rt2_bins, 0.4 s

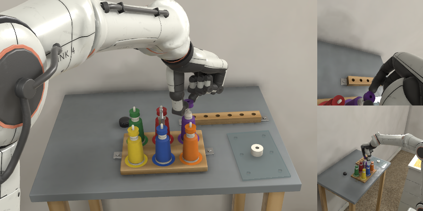R 676 -230 112, 2 -2 -100, 85 -52 3, 8, tips 25 45 154, 25 86 156, 9 64 89, -14 60 80, -31 60 72. Camera -87 -207 627, 83 6 -55, 4 -100 -5

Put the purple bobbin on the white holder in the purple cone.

0 128 128 120 128 128 128 255 128 128 128 128 128 128 128 128 128 128 128 128 128 128 128
